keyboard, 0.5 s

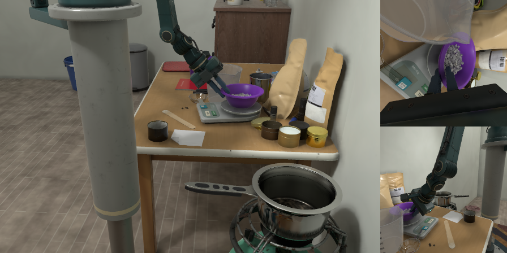R 122 403 1138, 67 74 -7, 74 -67 -9, 13. Camera 986, 0 43 90, 100 0 0

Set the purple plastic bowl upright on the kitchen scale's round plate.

> d1 f1 x4
